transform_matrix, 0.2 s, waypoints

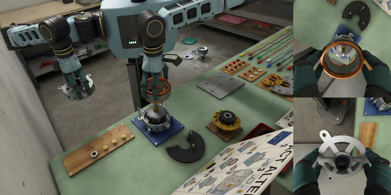R 313 -279 200, 0 0 -100, 87 49 0, 101, tips 18 -58 132, 19 59 132, -19 59 132, -19 -59 132. L 382 9 200, 0 1 -100, 87 -50 -1, 92, tips 19 54 132, 19 -54 132, -19 -54 133, -19 55 132. Base. Camera 917 -51 611, -76 3 -65, 11 99 -9
right matrix: -0.493 0.870 -0.003 0.313 0.870 0.493 0.002 -0.279 0.003 -0.001 -1.000 0.200; gripper: 0.101; thumb: 0.018 -0.058 0.132; index: 0.019 0.059 0.132; middle: -0.019 0.059 0.132; ring: -0.019 -0.059 0.132
left matrix: 0.496 0.868 -0.004 0.382 0.868 -0.496 0.006 0.009 0.003 -0.006 -1.000 0.200; gripper: 0.092; thumb: 0.019 0.054 0.132; index: 0.019 -0.054 0.132; middle: -0.019 -0.054 0.133; ring: -0.019 0.055 0.132
base: 0.000 0.000 0.000

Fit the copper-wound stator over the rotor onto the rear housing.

right matrix: -0.493 0.870 -0.002 0.312 0.870 0.493 0.003 -0.279 0.003 0.000 -1.000 0.201; gripper: 0.086; thumb: 0.017 -0.027 0.134; index: 0.021 0.011 0.131; middle: -0.017 0.012 0.131; ring: -0.017 -0.015 0.132
left matrix: 0.505 0.863 0.004 0.385 0.863 -0.505 -0.003 0.000 -0.001 0.005 -1.000 0.159; gripper: 0.078; thumb: 0.019 0.021 0.131; index: 0.020 0.000 0.124; middle: -0.018 -0.003 0.126; ring: -0.018 0.001 0.125
